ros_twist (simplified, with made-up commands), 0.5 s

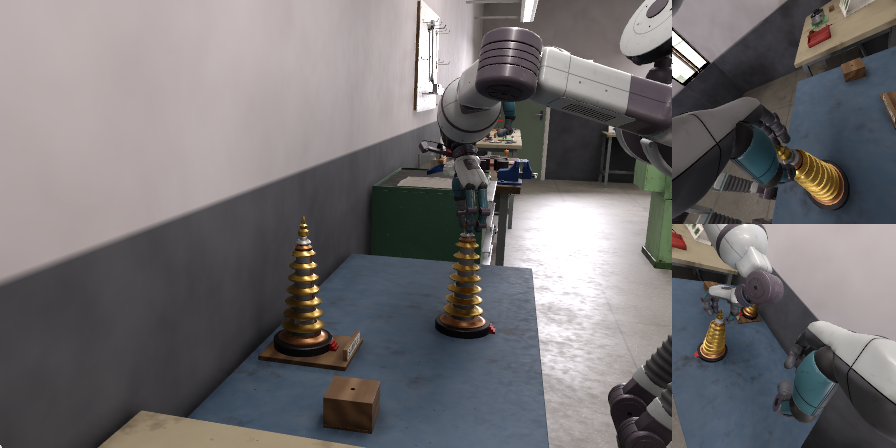R 506 -194 470, 2 2 -100, 83 55 3, 13, tips 24 35 133, 26 81 136, 9 54 93. L 545 142 281, -3 3 -100, 48 -88 -4, 40, tips 21 -30 153, 33 -89 155, 9 -90 155. Base. Camera 464 1706 603, 26 -94 -21, -96 -26 1

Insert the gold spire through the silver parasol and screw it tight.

right_twist: {linear: {x: 0.000, y: 0.000, z: 0.000}, angular: {x: 0.00, y: 0.00, z: 0.00}}
right_gripper: {position: 0.013}
right_thumb: {thumb_x: 0.000, thumb_y: 0.000, thumb_z: 0.000}
right_index: {index_x: 0.000, index_y: 0.000, index_z: 0.000}
right_middle: {middle_x: 0.000, middle_y: 0.000, middle_z: 0.000}
left_twist: {linear: {x: 0.001, y: 0.000, z: 0.086}, angular: {x: 0.00, y: 0.00, z: 0.00}}
left_gripper: {position: 0.036}
left_thumb: {thumb_x: 0.000, thumb_y: 0.000, thumb_z: 0.000}
left_index: {index_x: 0.000, index_y: 0.003, index_z: 0.000}
left_middle: {middle_x: 0.000, middle_y: 0.000, middle_z: 0.000}
cmd_vel: {linear: {x: 0.000, y: 0.000}, angular: {z: 0.000}}
